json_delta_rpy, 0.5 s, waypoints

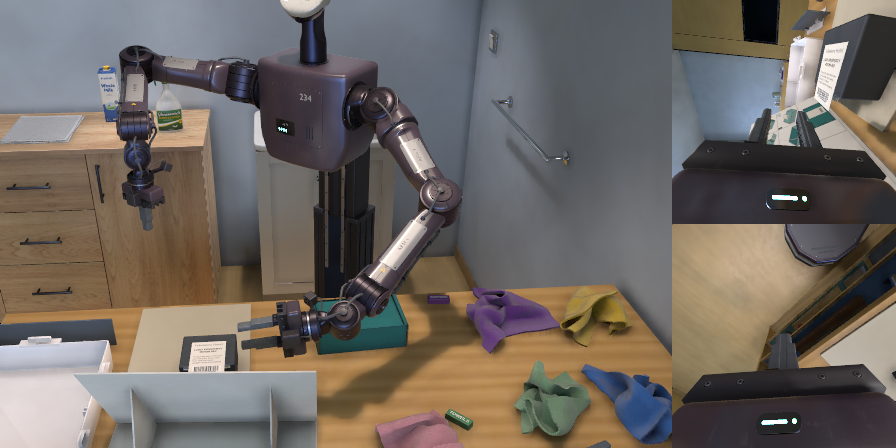R 417 -302 162, 0 1 -100, 1 100 1, 0. L 667 240 177, 62 -78 -12, -7 9 -99, 36. Base. Camera 1545 1013 1067, -74 -47 -48, -54 84 1

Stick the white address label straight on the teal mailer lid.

{"right": {"position": {"x": -0.3, "y": 0.4, "z": 0.2}}, "left": {"position": {"x": -9.1, "y": 12.8, "z": -67.2}}}
